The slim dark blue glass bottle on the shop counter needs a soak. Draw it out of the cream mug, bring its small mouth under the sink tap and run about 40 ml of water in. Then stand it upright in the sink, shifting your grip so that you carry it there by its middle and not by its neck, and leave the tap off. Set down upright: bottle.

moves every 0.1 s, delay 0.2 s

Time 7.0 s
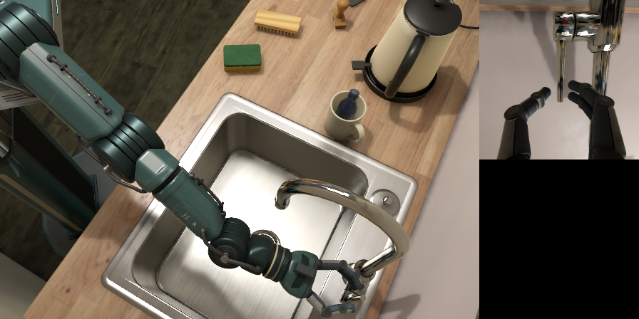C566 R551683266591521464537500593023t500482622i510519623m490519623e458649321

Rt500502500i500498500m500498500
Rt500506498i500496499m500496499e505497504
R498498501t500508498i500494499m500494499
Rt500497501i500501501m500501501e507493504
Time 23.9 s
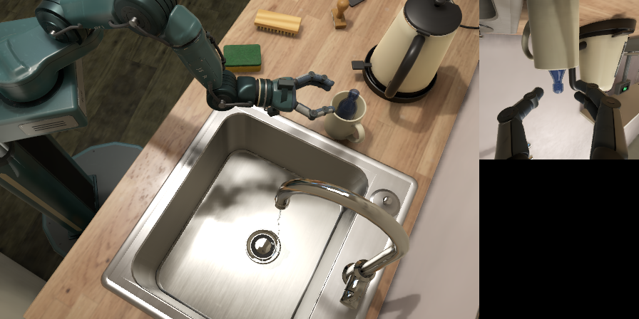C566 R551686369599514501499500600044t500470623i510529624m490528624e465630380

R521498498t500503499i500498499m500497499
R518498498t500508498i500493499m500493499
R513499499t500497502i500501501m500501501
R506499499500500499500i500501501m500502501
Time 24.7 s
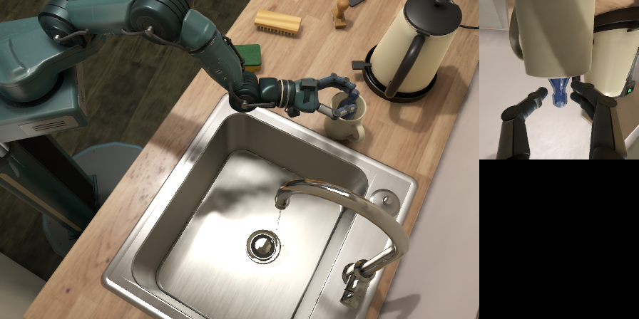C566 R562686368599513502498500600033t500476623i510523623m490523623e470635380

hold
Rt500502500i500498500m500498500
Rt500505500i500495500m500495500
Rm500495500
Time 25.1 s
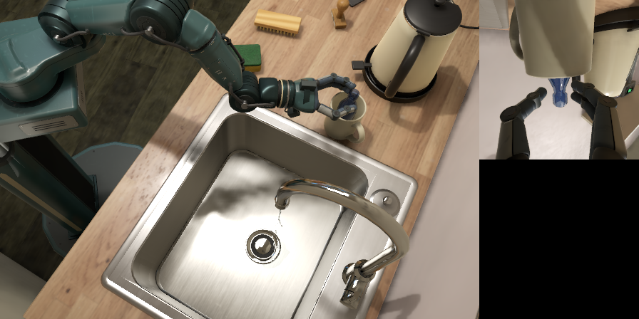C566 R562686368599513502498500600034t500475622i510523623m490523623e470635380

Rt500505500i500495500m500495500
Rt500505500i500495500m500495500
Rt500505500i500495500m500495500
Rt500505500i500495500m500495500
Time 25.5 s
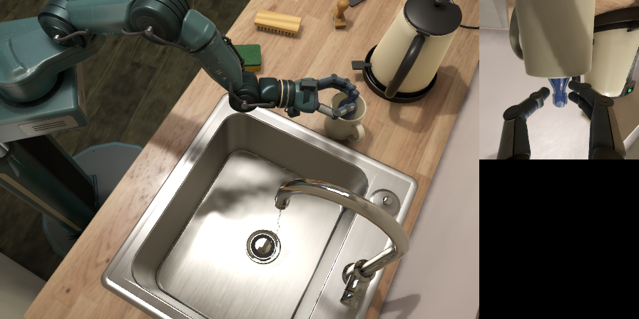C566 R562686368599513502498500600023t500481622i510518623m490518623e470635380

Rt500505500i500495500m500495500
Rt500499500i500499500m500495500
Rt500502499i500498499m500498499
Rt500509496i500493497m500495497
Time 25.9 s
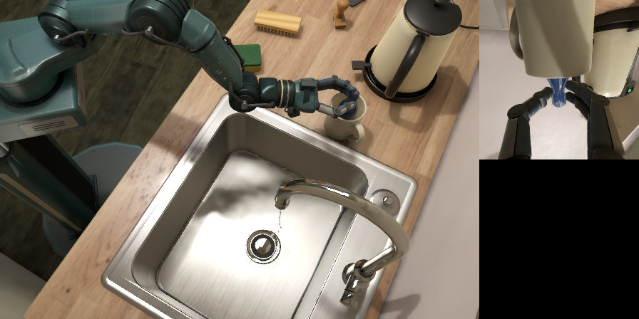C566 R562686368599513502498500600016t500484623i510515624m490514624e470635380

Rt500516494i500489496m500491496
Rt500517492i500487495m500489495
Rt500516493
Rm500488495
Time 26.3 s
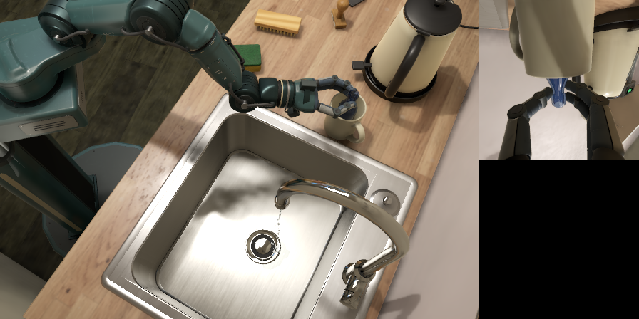C566 R562686368599513502498500600013t500486622i510514623m490513623e470635380

hold
hold
hold
R499490499
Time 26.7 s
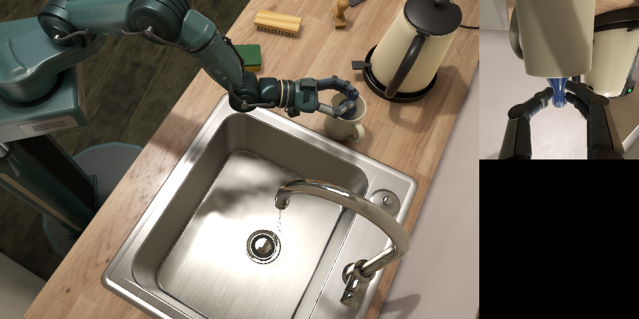C566 R562686368599513502498500600013t500486622i510514623m490513623e470635380

R499479499
R499466499
R499457499
R499453499
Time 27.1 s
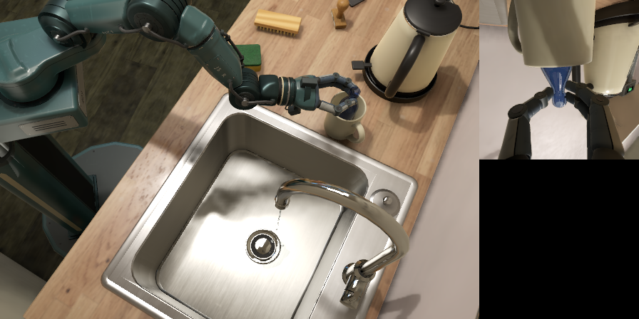C566 R562680368599514502498500600013t500486622i510514623m490513623e467629381

R497453497
R489460487500503500500
R479470475500507500500
R470486466500510500500
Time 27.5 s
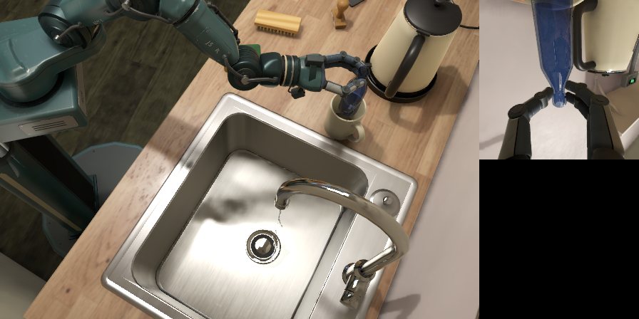C566 R562663368599514502498500600013t500486622i510514623m490513623e462621382

R466500461500512500500
R465513461500515500500
R467522462500517499500
R468528465500519499500
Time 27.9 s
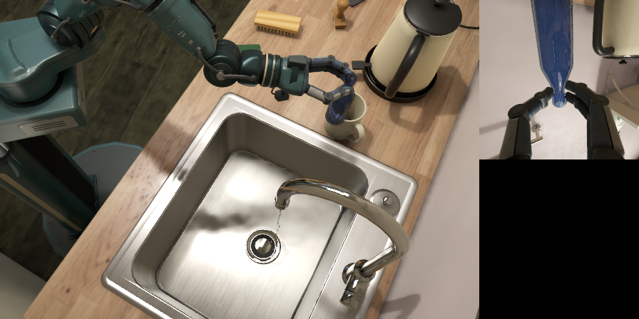C566 R549657353598514486514500599013t500486622i510514623m490513623e452614381

R469531466500520500500
R469530465500519501500e502514495
R469528463500518500500e502515492
R469524460500517500500
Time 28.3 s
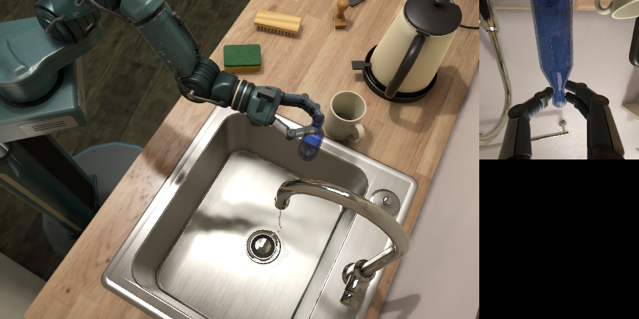C566 R537667339592513463537500593013t500486622i510514623m490513623e452617380

R470521459500515500500
R472516459501513500500
R475511463501511500500
R480506471500508500500
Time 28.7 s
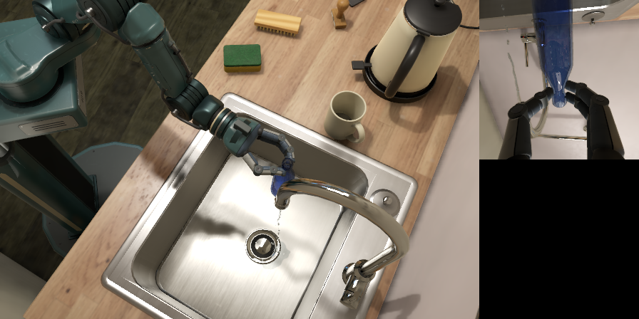C566 R522679321579513440560500580013t500486622i510514623m490513623e453623373

R487504481500505500500
R493501490500503500500
hold
hold
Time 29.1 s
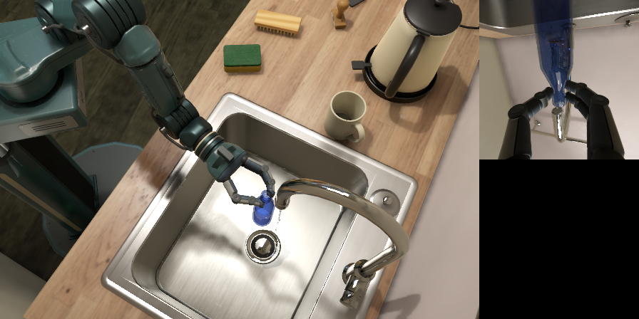C566 R514682310572514432568500573013t500486622i510514623m490513623e452624368

hold
hold
hold
R500500501
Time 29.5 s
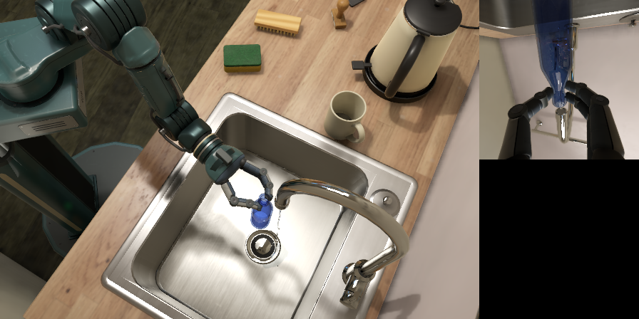C566 R514682310572514432569500573013t500486622i510514623m490513623e452624368

hold
hold
hold
hold
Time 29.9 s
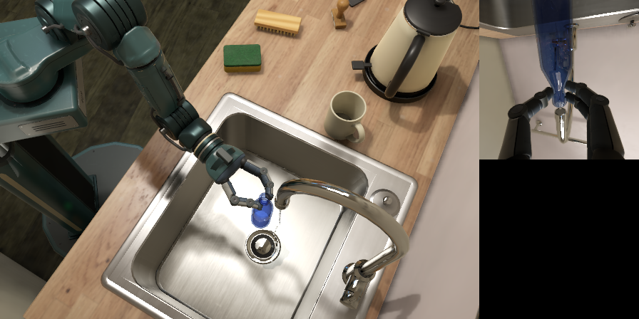C566 R514682310572514432569500573013t500486622i510514623m490513623e452625369

hold
hold
hold
hold
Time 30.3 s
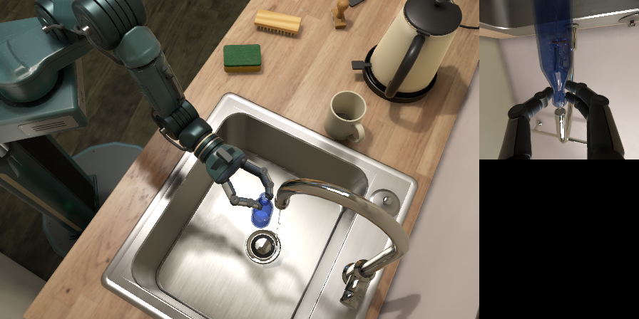C566 R514682310572514432569500573013t500486622i510514623m490513623e452625369

hold
hold
R502497496
R506496492
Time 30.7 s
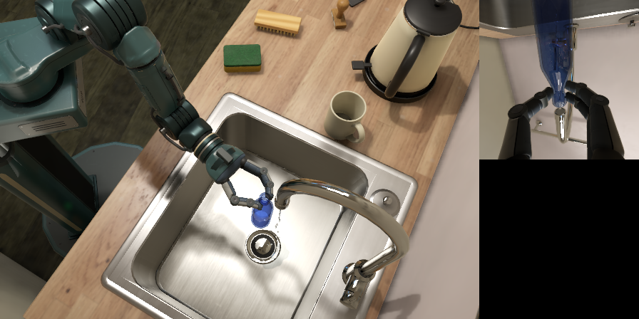C566 R514682310572514432569500573013t500486622i510514623m490513623e452625369

R510495488
R512494487
R510494489
R507496493
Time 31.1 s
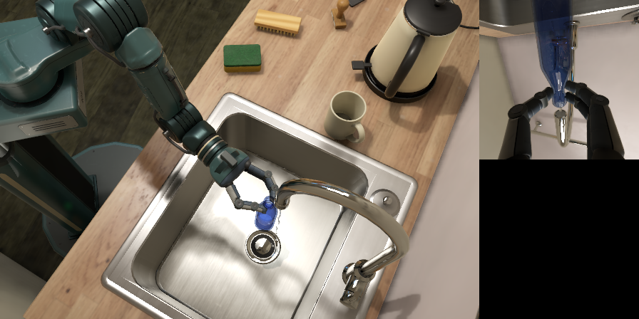C566 R518680307572514432569500572013t500486622i510514623m490513623e454625367

R503497496t500514494
hold
hold
hold
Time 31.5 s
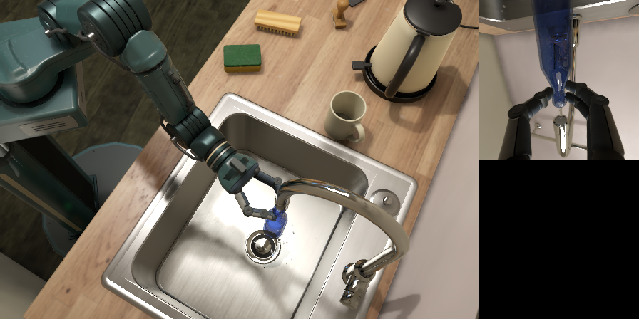C566 R521679304572514432569500573013t500486622i510514623m490513623e454625366

hold
hold
hold
hold
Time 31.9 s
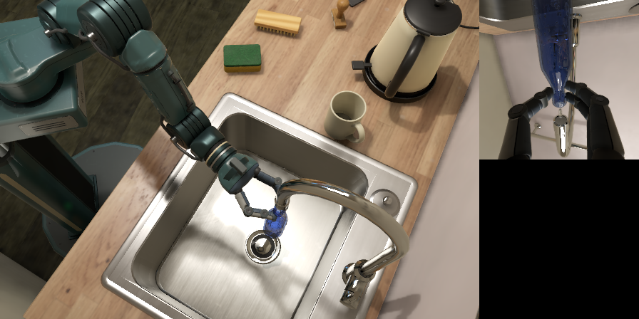C566 R521679304572514432569500573013t500486622i510514623m490513623e454625366

hold
hold
hold
hold
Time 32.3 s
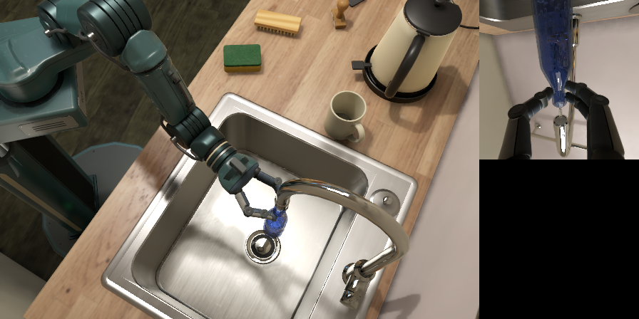C566 R521679304572514432569500573013t500486622i510514623m490513623e454625366

hold
hold
hold
hold
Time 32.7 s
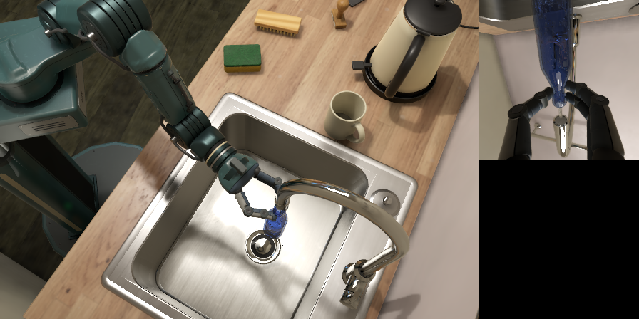C566 R521679304572514432569500573013t500486622i510514623m490513623e454625366

hold
hold
hold
hold
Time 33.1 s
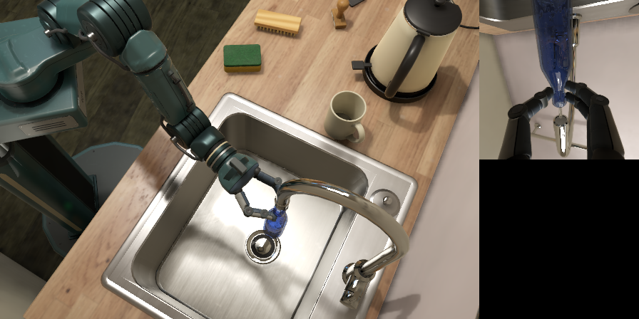C566 R521679304572514432569500573013t500486622i510514623m490513623e454625366

hold
hold
hold
hold
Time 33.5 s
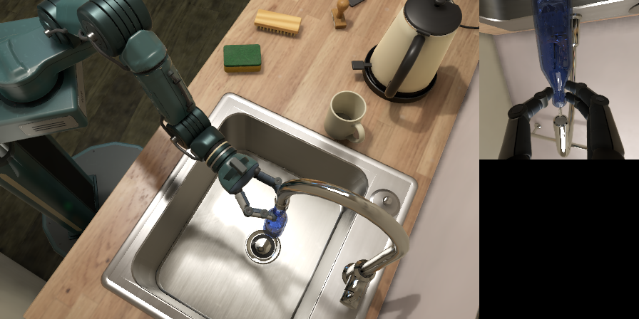C566 R521679304572514432569500573013t500486622i510514623m490513623e454625366

hold
hold
hold
hold
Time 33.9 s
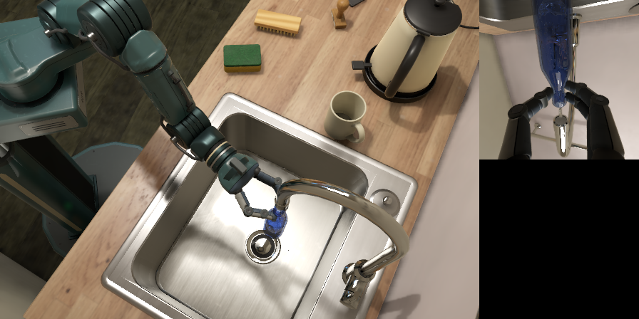C566 R521679304572514432569500573013t500486622i510514623m490513623e454625366

hold
hold
hold
hold
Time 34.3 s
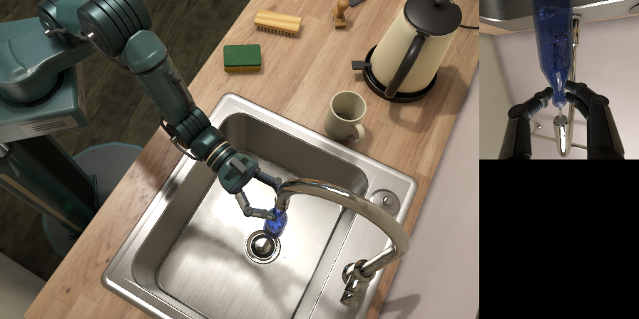C566 R521679304572514432569500573013t500486622i510514623m490513623e454625366

hold
hold
hold
hold
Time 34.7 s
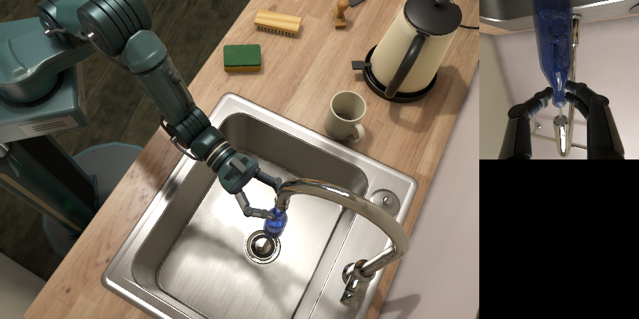C566 R521679304572514432569500573013t500486622i510514623m490513623e454625366

hold
hold
hold
Ri500486494
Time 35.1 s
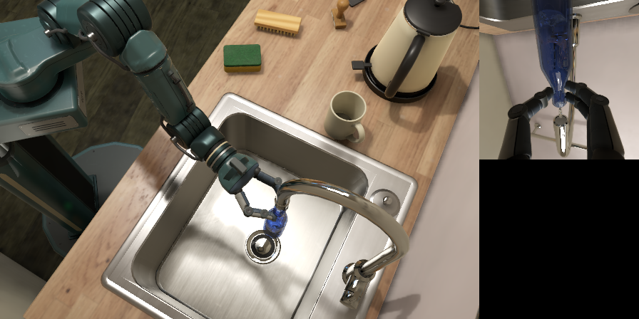C566 R521679304572514432569500573013t500486622i510514623m490513623e454625366

hold
hold
R492500506
R484500514
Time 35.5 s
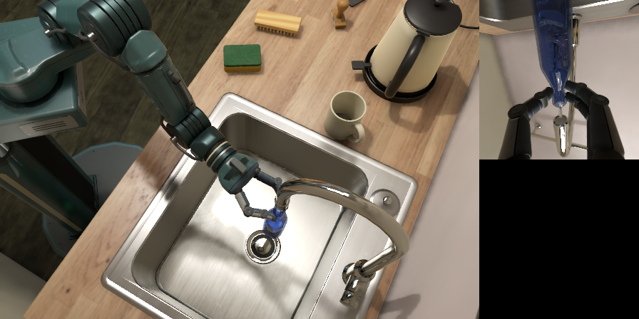C566 R521679304572514432569500573013t500486622i510513623m490513623e454625366

R480500527500498500500
R481499537500495500500
R492500546500492500500
R504500551500489500500
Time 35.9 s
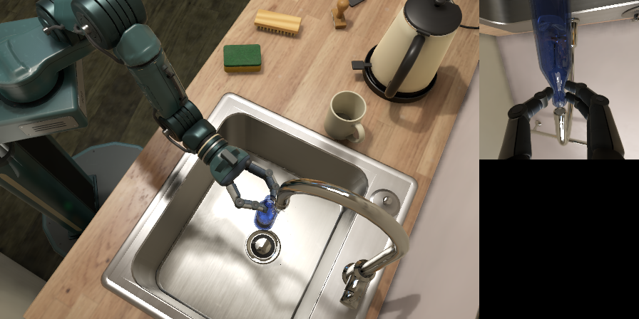C566 R516679310573514433568500573013t500486622i510513623m490513623e452623369

R511501553500487500500
R513501552500486500500
R512500552500486500500
R512500552500486500500
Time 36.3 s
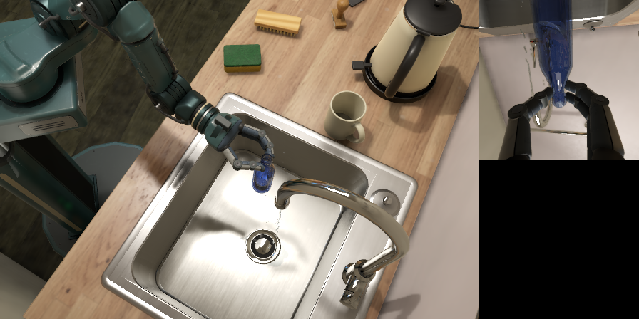C566 R517680335583514446554500584013t500486622i510513623m490513623e450620380

R512500552500486500500
R512500552500486500500
R512500552500486500500
R512501551501486500500
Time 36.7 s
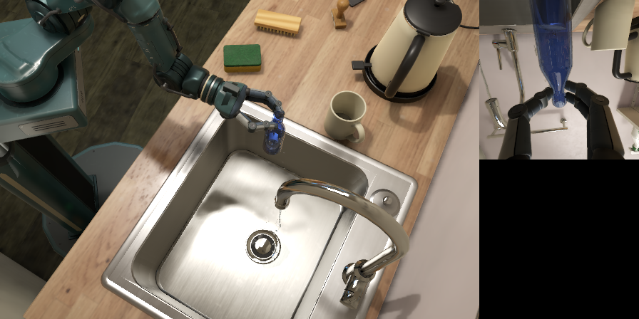C566 R523680358592514464536501593013t500486622i510513623m490513623e450619389

R512505547501488500500
R510509540500491500500
R506512527500494500500
R503512514
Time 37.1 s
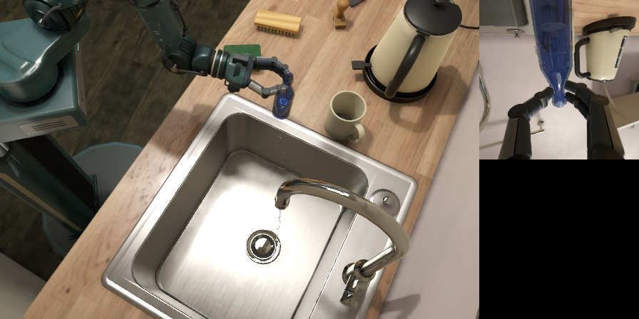C566 R529682379597514482518500598013t500486622i510513623m490513623e453621397

R500508505
hold
R499499498
hold
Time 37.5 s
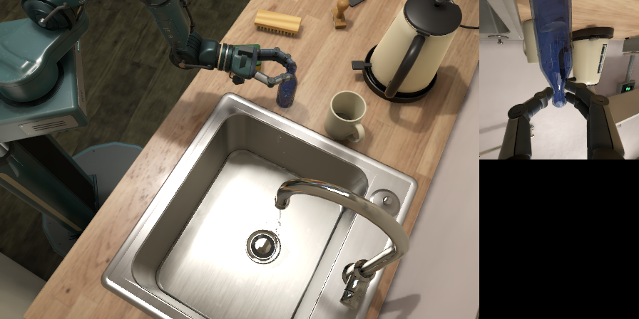C566 R531686386598514485515500599013t500486622i510513623m490512623e455624398

hold
hold
hold
R499499498
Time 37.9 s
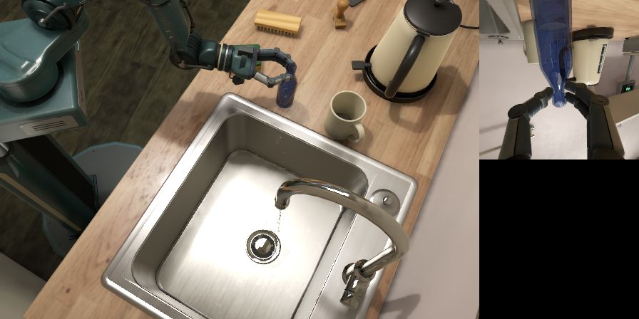C566 R531686386598514485515500599013t500486622i510513623m490513623e455624398

hold
hold
hold
hold
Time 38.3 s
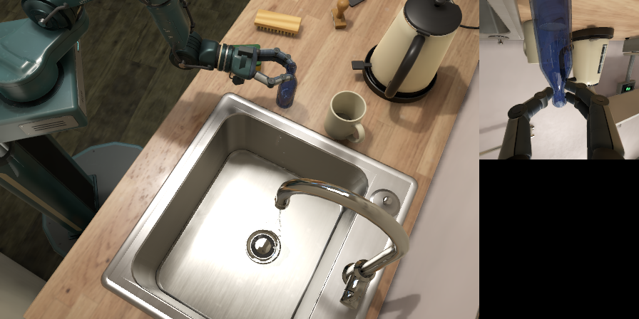C566 R531686385598514485515500599013t500486622i510513623m490513623e455624398

R499500498
R499502498
R499504499
R500505499
